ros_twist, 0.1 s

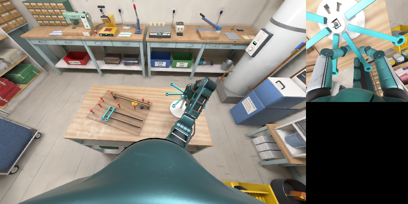R 541 -233 1025, 0 -8 -100, -86 -51 3, 27, tips 0 -25 152, 13 8 154, -22 13 153. Base. Head 3 55. Camera 102 4 1631, 58 3 -82, 5 -100 0

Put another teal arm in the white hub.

twist: {linear: {x: 0.001, y: 0.001, z: 0.030}, angular: {x: 0.00, y: 0.00, z: 0.00}}
gripper: {position: 0.029}
thumb: {thumb_x: 0.000, thumb_y: 0.000, thumb_z: 0.000}
index: {index_x: 0.000, index_y: 0.000, index_z: 0.000}
middle: {middle_x: 0.000, middle_y: 0.000, middle_z: 0.000}
cmd_vel: {linear: {x: 0.000, y: 0.000}, angular: {z: 0.00}}
head: {pan: 0.00, tilt: 0.00}
